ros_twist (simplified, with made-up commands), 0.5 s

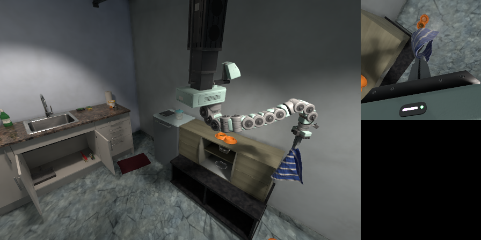R 540 -468 1227, -1 0 -100, -44 -90 0, 2. Base. Camera -688 -801 1848, 50 76 -41, 84 -54 3

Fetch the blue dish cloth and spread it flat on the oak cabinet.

twist: {linear: {x: 0.000, y: 0.000, z: 0.000}, angular: {x: 0.00, y: 0.00, z: 0.00}}
gripper: {position: 0.003}
cmd_vel: {linear: {x: 0.084, y: -0.086}, angular: {z: -0.117}}
